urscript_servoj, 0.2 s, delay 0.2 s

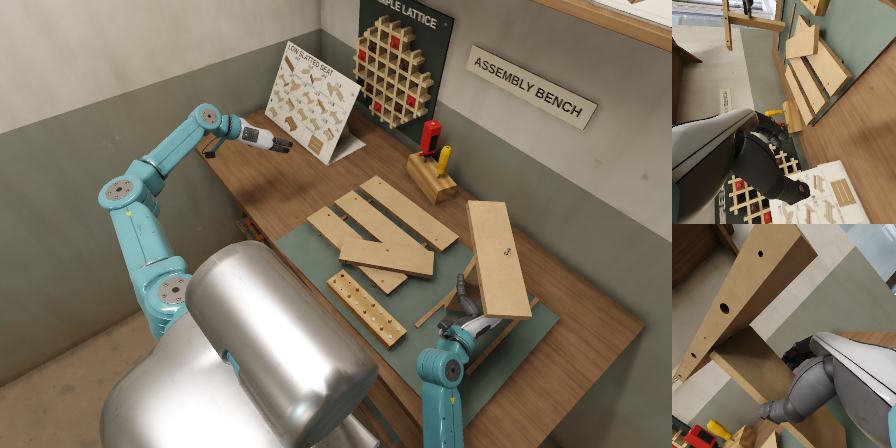R joints 22 13 -34 117 -37 -49 138, 571 -86 212, 77 63 0, 63 -77 0, 60, tips 16 8 124, 23 83 125, 6 83 125. L joints 83 82 -69 68 127 -53 -113, 558 585 240, 70 27 -66, -37 93 0, 69, tips 15 -5 124, 24 -89 125, 6 -89 125. Torso joints 312. Base. Camera 18 -170 959, 47 44 -77, 68 -73 0
servoj([0.3775, 0.2317, -0.5949, 2.0463, -0.6522, -0.8594, 2.4075]) # right
rq_move(97) # right
set_thumb([0.016, 0.008, 0.124]) # right
set_index([0.023, 0.083, 0.125]) # right
set_middle([0.006, 0.083, 0.125]) # right
servoj([1.4488, 1.4338, -1.2055, 1.1897, 2.2186, -0.9180, -1.9689]) # left
rq_move(71) # left
set_thumb([0.015, -0.005, 0.124]) # left
set_index([0.024, -0.089, 0.125]) # left
set_middle([0.006, -0.089, 0.125]) # left
set_torso([0.312])
set_base([0.000, 0.000, 0.0000])

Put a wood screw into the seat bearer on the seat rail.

servoj([0.3787, 0.2299, -0.5966, 2.0483, -0.6525, -0.8626, 2.4049]) # right
rq_move(137) # right
set_thumb([0.019, 0.049, 0.114]) # right
set_index([0.022, 0.063, 0.122]) # right
set_middle([0.006, 0.063, 0.121]) # right
servoj([1.4486, 1.4330, -1.2057, 1.1862, 2.2200, -0.9189, -1.9711]) # left
set_base([-0.001, 0.019, -0.0448])
